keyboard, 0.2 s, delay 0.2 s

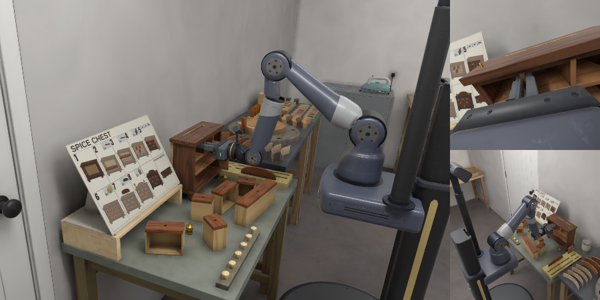R -68 478 1333, -93 0 38, 38 0 93, 8. Base. Camera 685, 2 35 94, 100 -5 0

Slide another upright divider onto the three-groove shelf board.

> z13
